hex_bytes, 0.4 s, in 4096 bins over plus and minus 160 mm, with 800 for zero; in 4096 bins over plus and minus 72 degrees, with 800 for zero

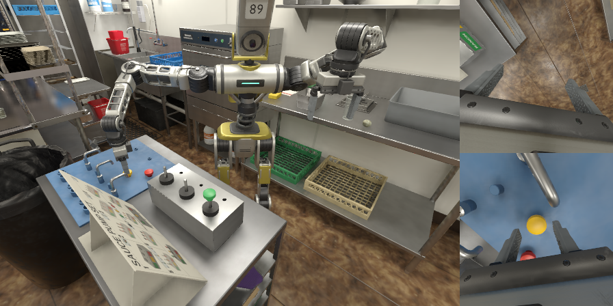R -450 586 769, -1 100 0, -47 0 88, 56. L 301 273 618, 0 100 0, 100 0 5, 110. Base. Camera 646, 0 55 83, 100 0 0

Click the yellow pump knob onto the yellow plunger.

7F67FA91B8008008007D6800800800800800800000800800800
